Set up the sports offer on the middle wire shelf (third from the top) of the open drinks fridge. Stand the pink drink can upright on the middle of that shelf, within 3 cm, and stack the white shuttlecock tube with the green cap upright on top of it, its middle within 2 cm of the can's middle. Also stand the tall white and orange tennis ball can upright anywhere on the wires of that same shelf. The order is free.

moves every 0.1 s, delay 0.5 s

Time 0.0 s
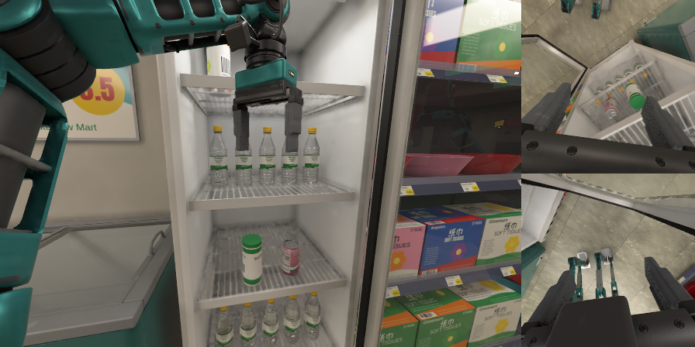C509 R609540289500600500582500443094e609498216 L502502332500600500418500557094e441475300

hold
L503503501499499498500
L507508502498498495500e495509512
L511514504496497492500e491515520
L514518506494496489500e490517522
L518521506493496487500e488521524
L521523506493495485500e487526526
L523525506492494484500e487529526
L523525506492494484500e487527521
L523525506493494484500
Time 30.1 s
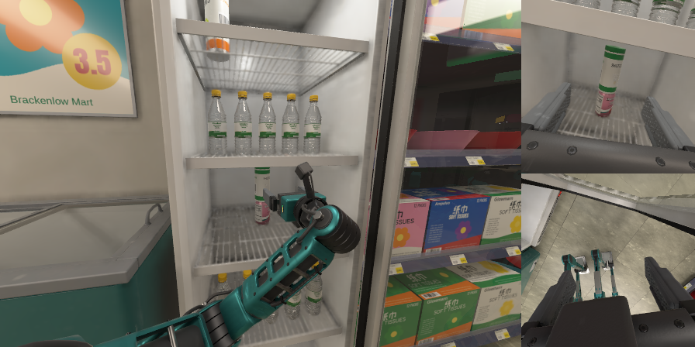C509 R609541289500600500582500443094e609498216 L515532372473499596596499527094e478585320

R500474500e499478501 L500474500e502476502
R500475500e499479501 L500475500e502477501
R500479500e500480500 L500479500e501479500
R500481500e500480500 L500481500e500480500
R500481500e500480500 L500480500e500480500
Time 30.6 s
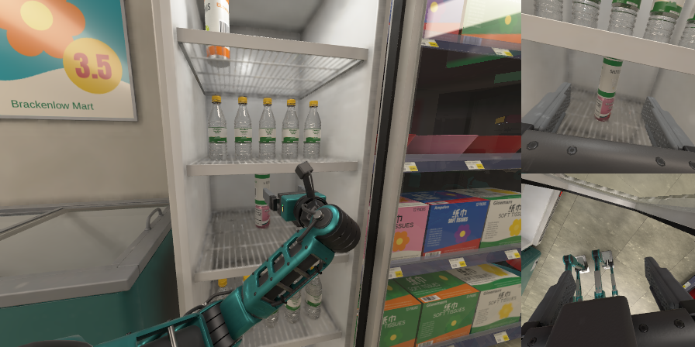C509 R609540289500600500582500443094e609498216 L515532372473499596596500527094e479585320

R500481500e500480500 L500481500e500480500
R500480500e500480500 L500480500e500480500
R500481500e500480500 L500481500e500480500
R500480500e500480500 L500479500e500480500
R500480500e500480500 L500480500e500480500
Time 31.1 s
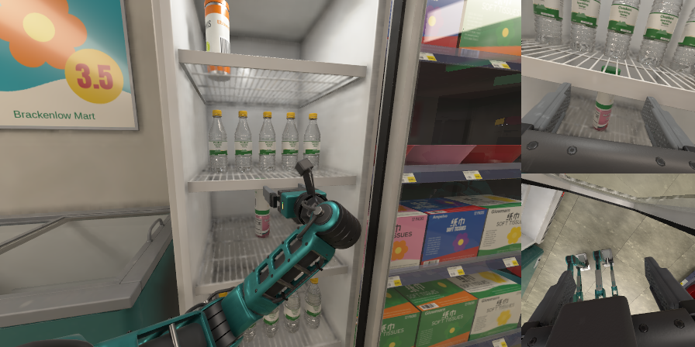C509 R609539289500600500582500443094e609497216 L515530372473499596596500527094e479584320

R500481500e501481500 L500481500e499481499
R500481500e501480500 L500481500e499480499
R500478500e500478500 L500478500e500478500
R500477500e499478500 L499478500e500478501
R500479500e499479500 L499479500e500479500
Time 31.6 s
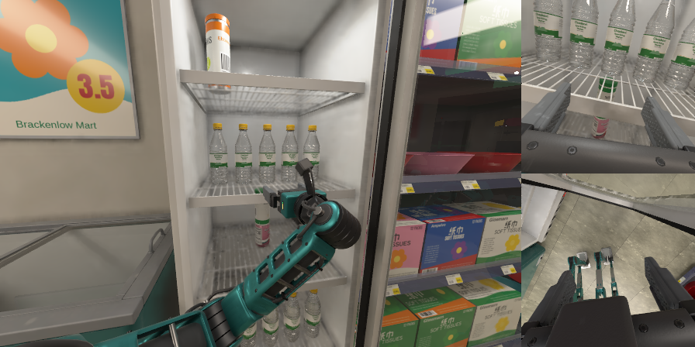C509 R609539289500600500582500443094e609497216 L515530372473499596596500527094e479584320

R500481500e500480500 L500480500e500480500
R500480500e500480500 L501480500e501480500
R500480500e500481500 L500480500e500480500
R500480500e500480500 L500480500e500480500
R500481500e500480500 L500481500e500480500
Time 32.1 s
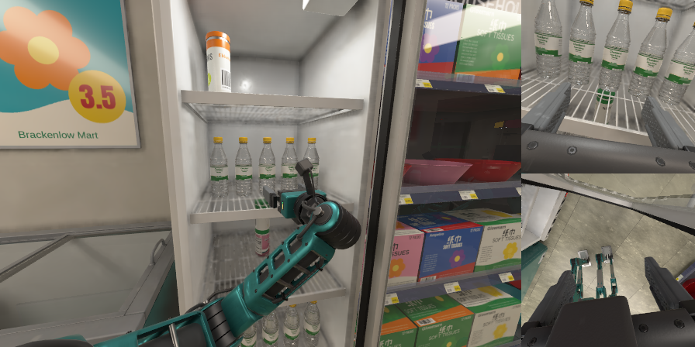C509 R609539289500600500582500443094e609497217 L515530372473499596596500527094e479584320

R500481500e501481500 L500482500e500481499
R500484500e501481499 L500484500e498482498
R500489500e502484499 L500488500e497486498
R500494500e501491499 L500494500e498492499
L500498500
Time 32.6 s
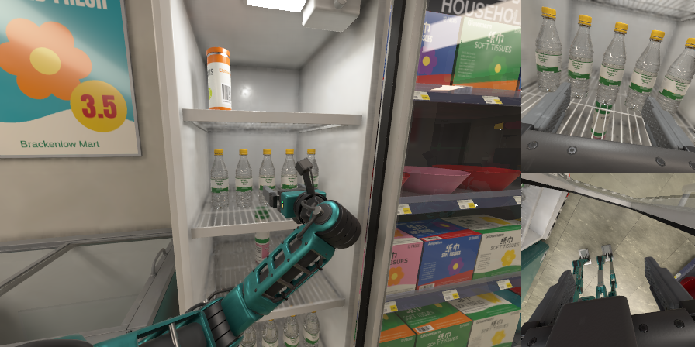C509 R609539289500600500582500443094e609497216 L515530372473499596596500527094e479584320

hold
hold
hold
hold
R500499500 L501493499
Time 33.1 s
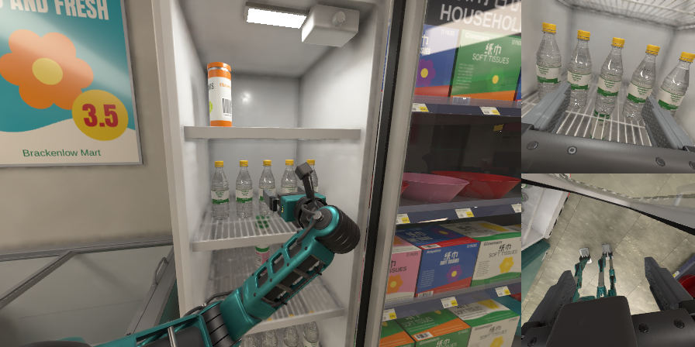C509 R609541289500600500582500443094e610498216 L515532372473499596596499527094e478586320

L501485498499500501500
L501476497499501501500
L502470497499502500500
L502463497
L501457496500502500500
L498452496
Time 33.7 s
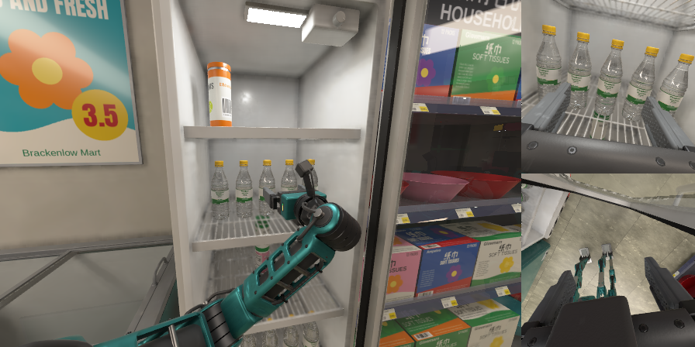C509 R609540289500600500582500443094e609498216 L515530372473499596596500527094e479585320

L495451498500501500500
L492452500
L489454502
L485459505501498500500
L482463507501497500500
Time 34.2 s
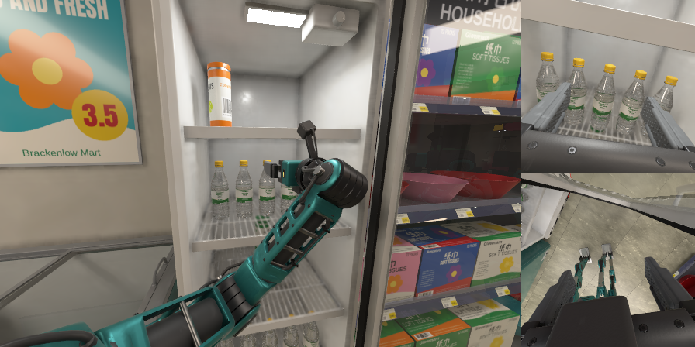C509 R609540289500600500582500443094e609498216 L516511370476500597597500524094e487573324

L478467511501496500500
L474469514501495500500
L469470518501494500500
L465471521501494500500
R500500500 L465474522501494501500
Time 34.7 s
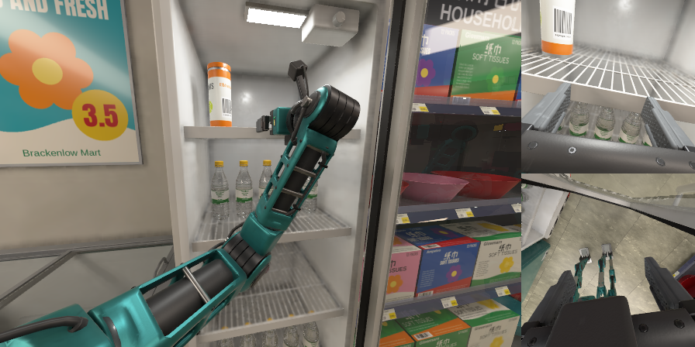C509 R609540289500600500582500443094e609498216 L510486371475500597597500525094e492553329

L467478521501493501500
L470482519501494500500
L473484516501495500500
L478487513500497500500
L482489511500497500500
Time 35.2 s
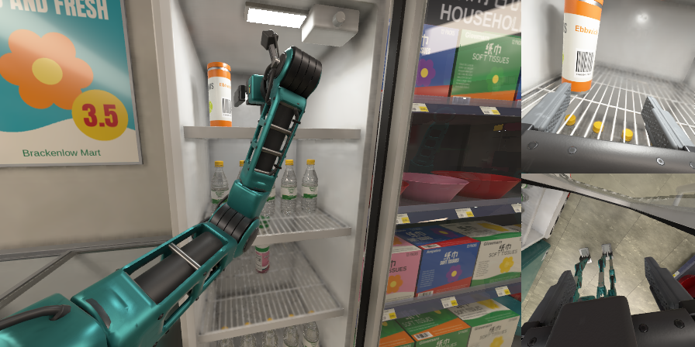C509 R609540289500600500582500443094e609498216 L494469381465499594594500535094e487539333

L487492508
L490495505
L495497503500499500500
L498499501
hold
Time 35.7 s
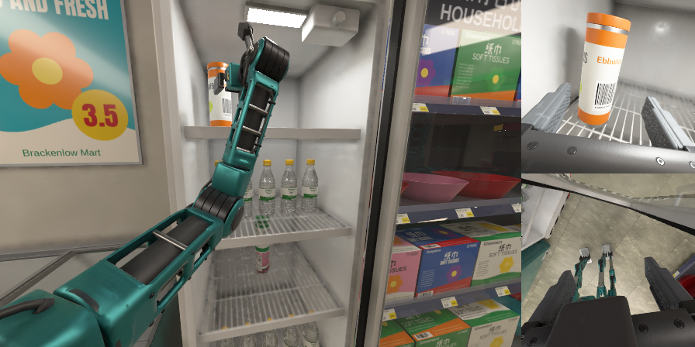C509 R609540289500600500582500443094e609498216 L479460390456498590590500544094e479531335

hold
L497497506501501500500
L493495513
L488496521501501501500
L486498527
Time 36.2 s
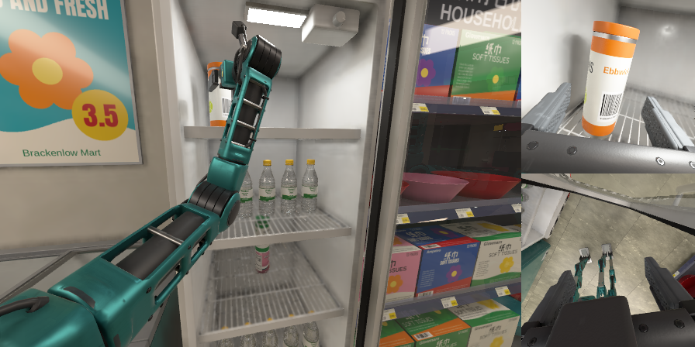C509 R609540289500600500582500443094e609498216 L475458392454498589589500546094e477529335

L485499530
L485500530
L487500526
L489500522
L492500517
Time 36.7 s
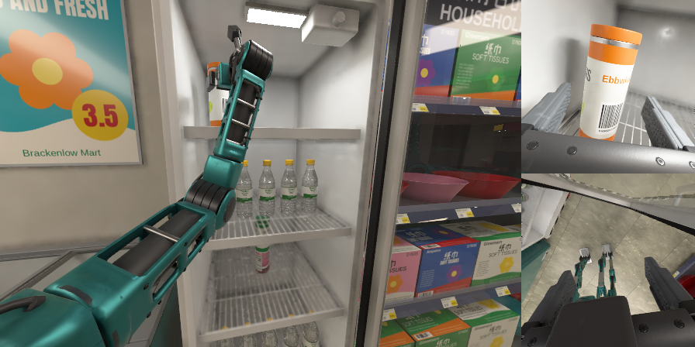C509 R609540289500600500582500443094e609498216 L471457399455497589589500545094e475528336

L494500512
L497499506
hold
hold
hold
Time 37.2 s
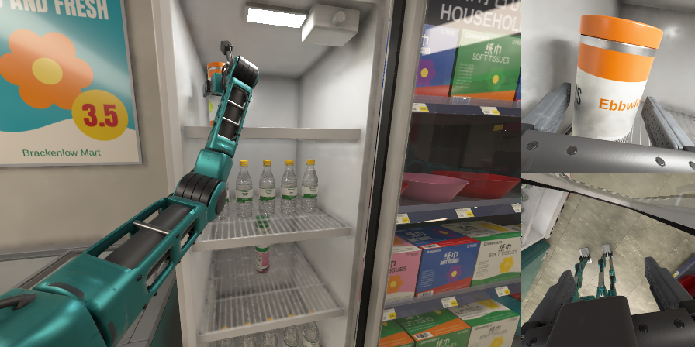C509 R609540289500600500582500443094e609498216 L464457414455497589589500545094e471525336

L501501500500500500497
hold
L500500500500500500497
hold
L500500500500500500497
hold
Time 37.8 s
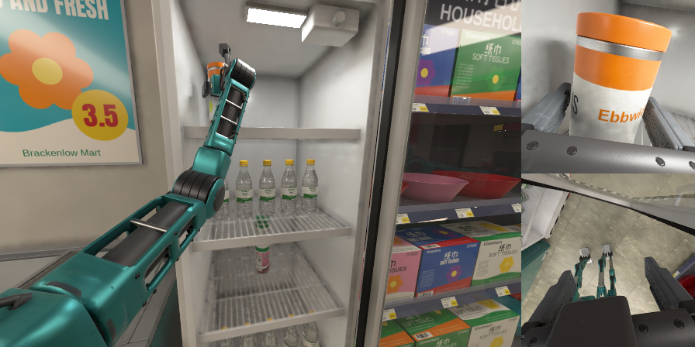C509 R609540289500600500582500443094e609498216 L463456416456496589590500545094e470523336

L500500500500500500497
hold
L500500500500500500497
hold
L500500500500500500497
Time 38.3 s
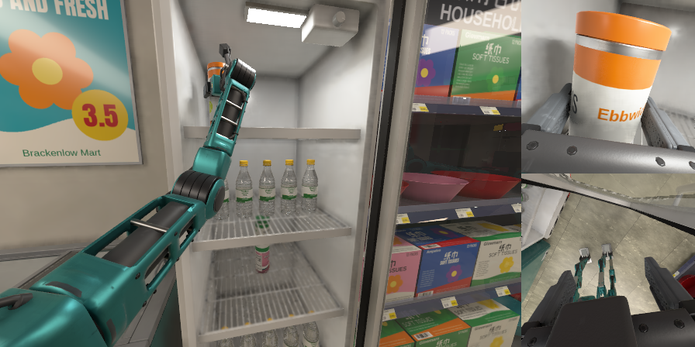C509 R609540289500600500582500443094e609498216 L463457416456496590590500544085e470523336

hold
L500500500500500500497
hold
L500498500
L500495500
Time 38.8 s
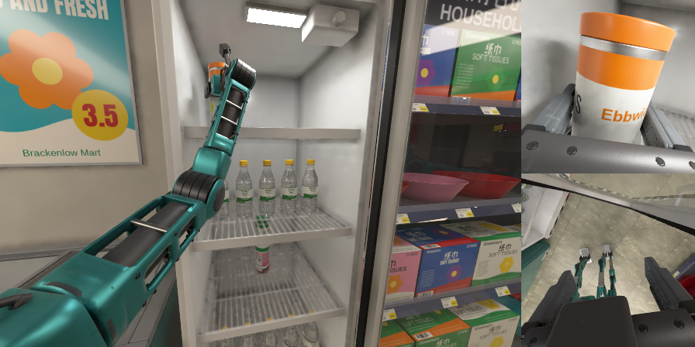C509 R609540289500600500582500443094e609498216 L463457416456496589590500544079e470523336

L500492499
L500490498
L500492499
L500495500
L500498500
hold
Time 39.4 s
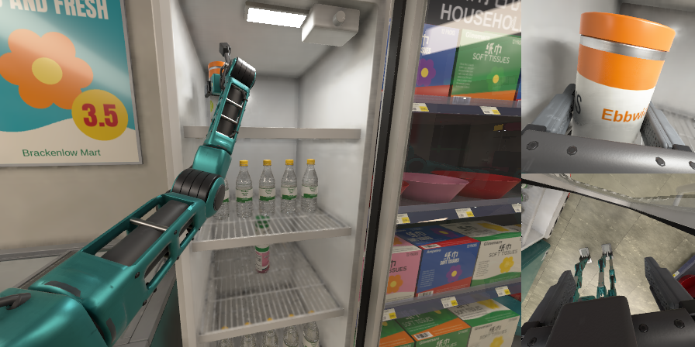C509 R609540289500600500582500443094e609498216 L463456416456497589590500545078e470522336

hold
L505498494500501500500
L510496489
L515494483500502500500
L519493478500503499500
L525492473500503500500e517501495
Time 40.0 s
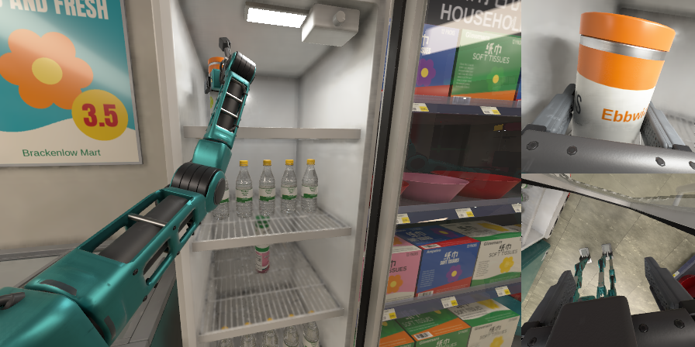C509 R609540289500600500582500443094e609498216 L463453416456496590590500544078e470519335

L528491468500503500500
L532491465500504500500
L533491463501505500500
L535493462500505500500
L536496463500505500500
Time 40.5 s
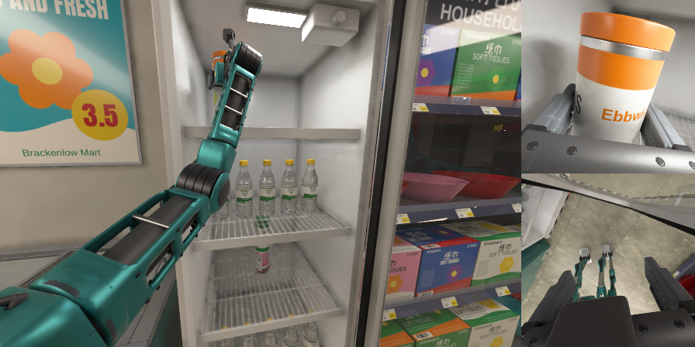C509 R609540289500600500582500443094e609498216 L469451409458497591591500542078e473520334

L535500465500505500500
L534505468500505500500
L532510472500505500500
L531514475500505500500
L530519478500505500500
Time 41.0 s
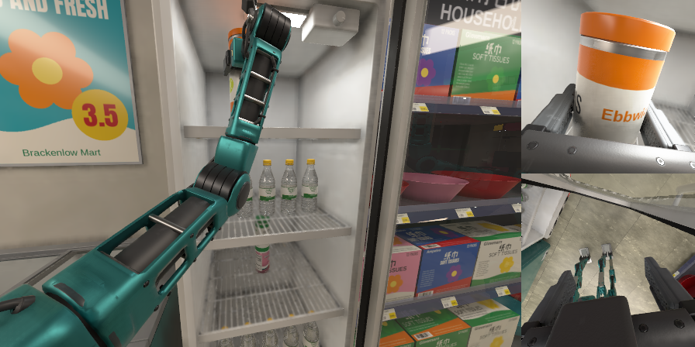C509 R609540289500600500582500443094e609498216 L487447390466496594594500534078e484519331

L530525481500505500500
L529531484500504500500
L527536487500504500500
L525541489500505500500e511536496
L523544491500504500500
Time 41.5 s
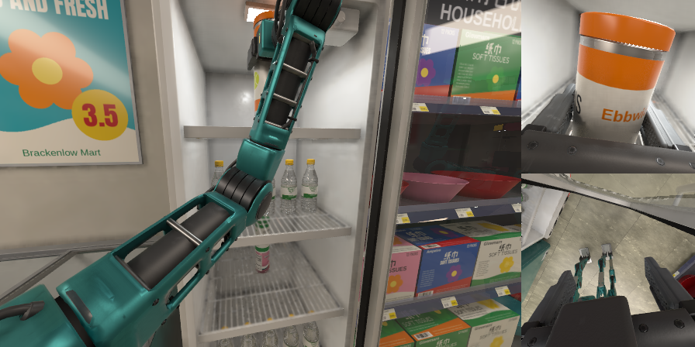C509 R609540289500600500582500443094e609498216 L505451373475496597597500525078e494521326

L521546494500503500500
L519547496500503500500
L517548497499503500500
L515548498499503500500
L514549499500503500500
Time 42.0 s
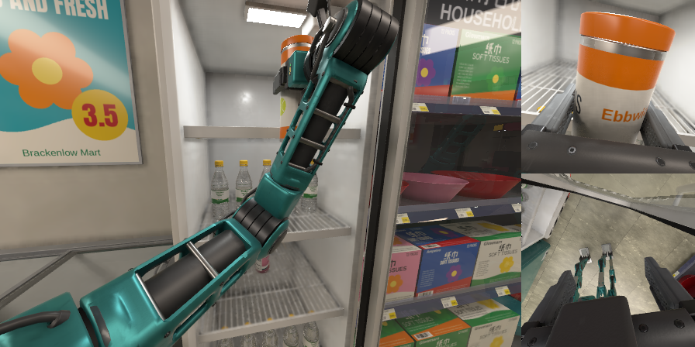C509 R609540289500600500582500443094e609498216 L521469364484496599599500516078e500537325

L513549500500502500500
L512549500500502500500
L511550500500502500500
L510551500500502500500
L510550501500502500500
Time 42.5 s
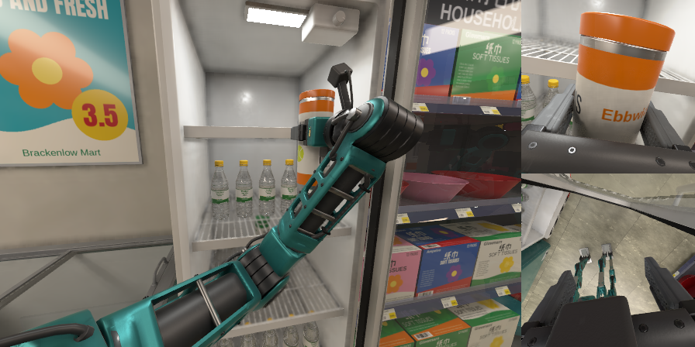C509 R609540289500600500582500443094e609498216 L531495361491496599600500509078e499559322

L509550501499502500500
L508550501
L507550502500501500500
L507550503500502500500
L506550504500502500500
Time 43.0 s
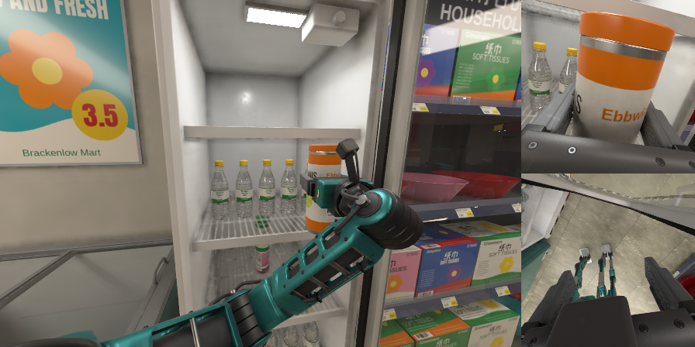C509 R609540289500600500582500443094e609498216 L538523361495496600600500505078e491579317

L506551505500502500500
L505551507500502500500
L505550508
L504549511499502500500
L503548514
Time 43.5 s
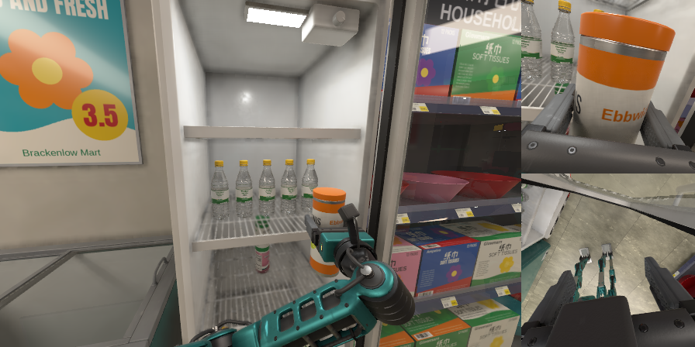C509 R609540289500600500582500443094e609498216 L542551362498496600600500502078e481593311

L501545517500502500500
L500541520500502500500
L499535523499502501500
L499530526499502501500
L497525531500502500500
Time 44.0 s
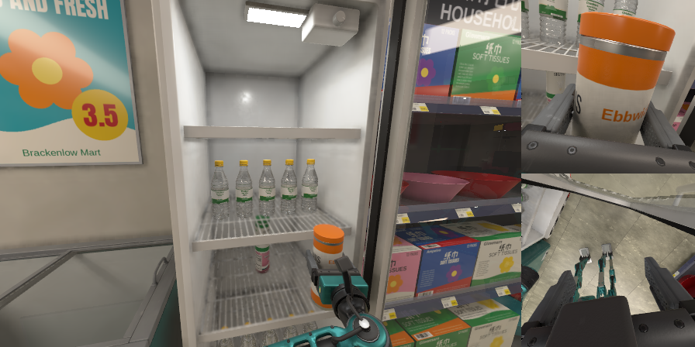C509 R609540289500600500582500443094e609498216 L545579367501496600600499499078e473600306

L496521535500502500500
L495517538500502500500
L495513538
L495510535500501500500
L495507532
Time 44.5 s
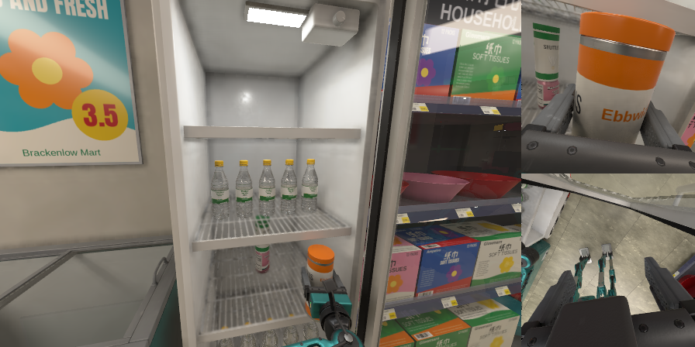C509 R609540289500600500582500443094e609498216 L545601379505497600600500495078e471601306

L496505528499501500500
L497504524
L498503519500501500500
L498503515
L498505509500501500500
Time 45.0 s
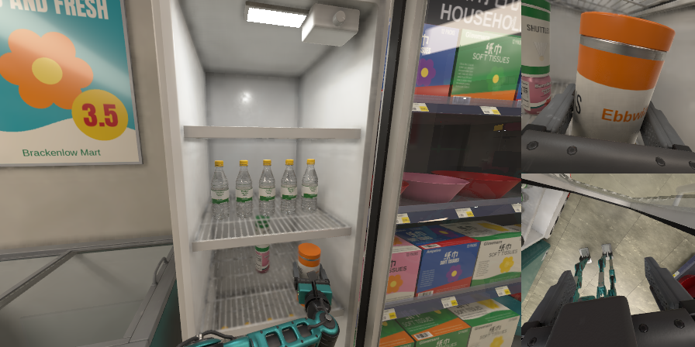C509 R609540289500600500582500443094e609498216 L542611398508496600600500492078e474595312

L499508504
L500508501
L501506500
L500503500
hold
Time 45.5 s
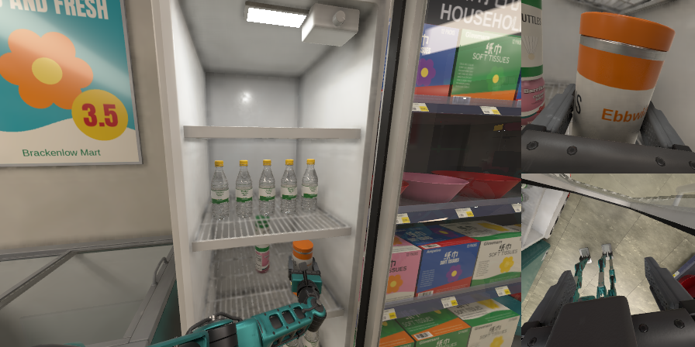C509 R609540289500600500582500443094e609498216 L541613411509497600600500491078e480590315

hold
L500501499500500500516
hold
hold
hold
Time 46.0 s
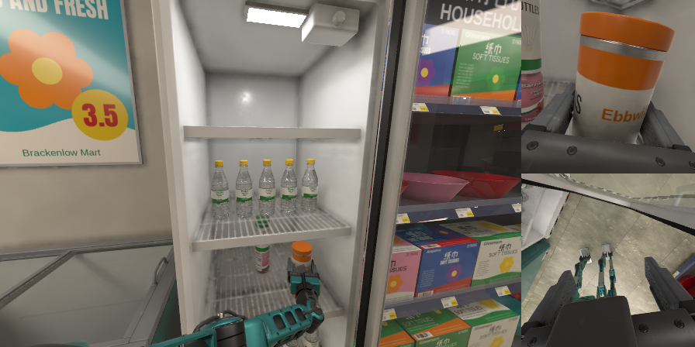C509 R609540289500600500582500443094e609498216 L540617412510497599600500490078e483588315

hold
hold
L500500497
L499500490
L497500483
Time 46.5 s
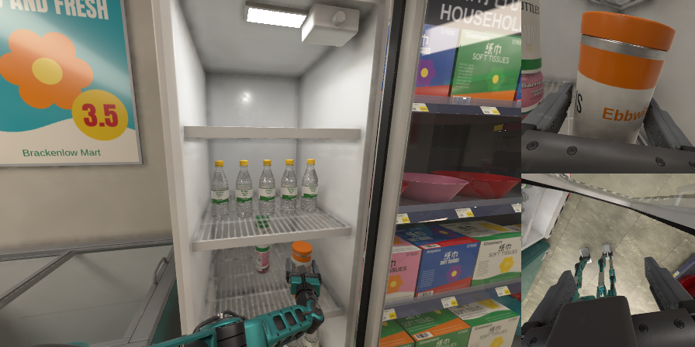C509 R609540289500600500582500443094e609498216 L540617412510496599600500490094e483588315

L497500476
L497500470
L496500465
L496500464
L498500467
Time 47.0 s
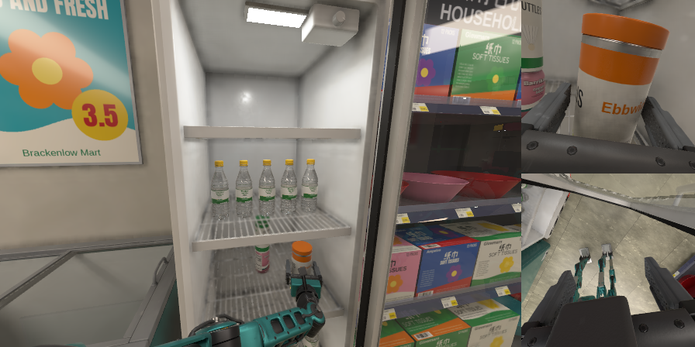C509 R609540289500600500582500443094e609498216 L540617409510497599600500490094e481590314

L498500472
L499500476
L499500481
L499501486
L499501491
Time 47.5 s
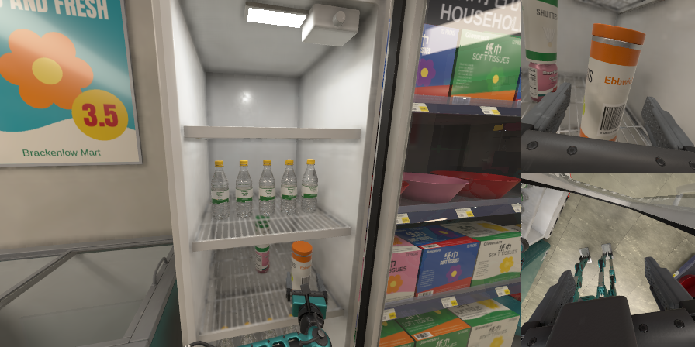C509 R609540289500600500582500443094e609498216 L538617391510497599600500490094e468599309

hold
hold
hold
hold
hold
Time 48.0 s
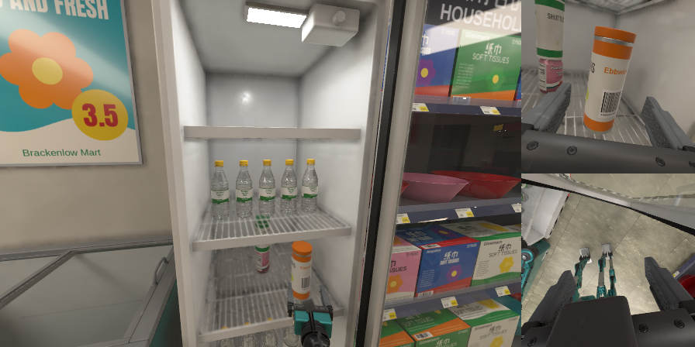C509 R609540289500600500582500443094e609498216 L538618380510497599600500490094e464603304

hold
hold
hold
hold
hold
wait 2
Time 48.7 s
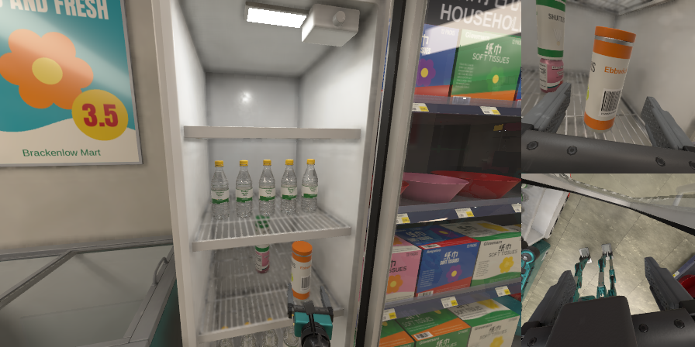C509 R609540289500600500582500443094e609498216 L538618380510497599600500490094e463604304

hold
hold
hold
hold
hold
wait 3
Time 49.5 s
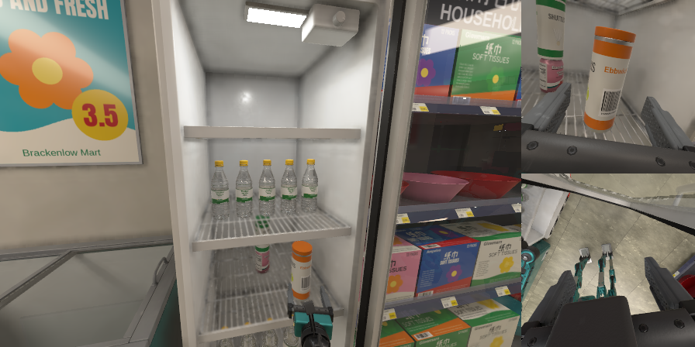C509 R609540289500600500582500443094e609498216 L538618380510497599600500490094e463604304

done
